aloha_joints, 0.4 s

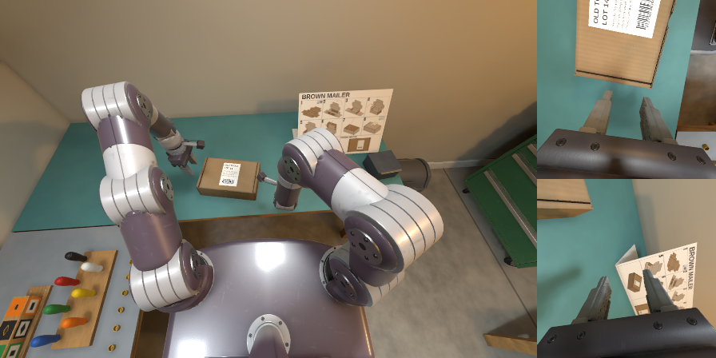R joints -31 14 73 90 40 -57 89, 466 -85 935, 86 -11 -50, 50 -9 86, 50. L joints 17 52 2 95 9 32 57, 489 298 913, 1 -9 -100, -99 14 -2, 44. Torso joints 766. Base. Head -2 60. Camera 10 -1 1625, 50 -1 -86, -3 -100 0
[0.292, 0.911, 0.030, 1.662, 0.163, 0.555, 0.996, 0.47, -0.542, 0.238, 1.283, 1.562, 0.696, -0.999, 1.549, 0.54, 0.766, 0.000, 0.000, 0.000, -0.028, 1.041]

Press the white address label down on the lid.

[0.433, 0.945, -0.019, 1.535, 0.120, 0.705, 0.904, 0.47, -0.542, 0.238, 1.282, 1.562, 0.697, -0.999, 1.548, 0.54, 0.766, 0.000, 0.000, 0.000, -0.029, 1.038]
